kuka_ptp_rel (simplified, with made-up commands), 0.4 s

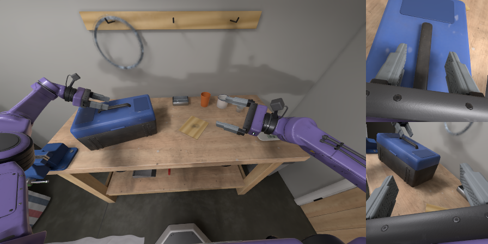R joints 143 97 45 134 -29 -26 109, 462 -173 317, 54 84 -7, 78 -46 42, 94. L joints 105 40 51 28 144 107 -127, 667 363 228, 23 -81 -54, -96 -28 0, 59. Torso joints 766. Camera 131 -4 605, 71 -4 -71, -5 -100 0

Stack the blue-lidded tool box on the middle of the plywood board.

R: PTP_REL {A1 0.01, A2 -0.04, A3 0.05, A4 -0.01, A5 -0.02, A6 0.01, A7 0.08}
L: PTP_REL {A1 -1.09, A2 0.74, A3 2.89, A4 3.94, A5 0.26, A6 -5.74, A7 3.30}
